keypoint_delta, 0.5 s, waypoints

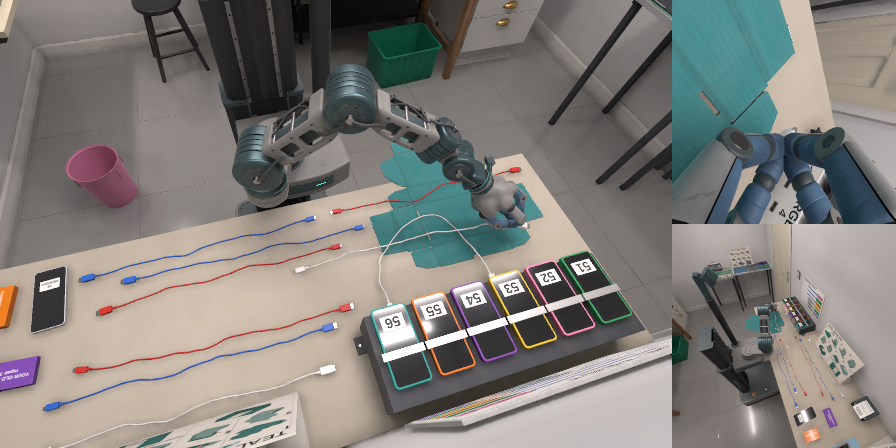R 479 773 470, 74 64 -18, 27 -54 -80, 0, tips 0 -9 158, 9 0 158, 0 9 158, -9 0 158. Base. Camera 1668, 2 86 50, 100 -2 0

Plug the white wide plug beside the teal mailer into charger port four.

R515508508483499449473499448t500530478i458500464m500457463r542500463
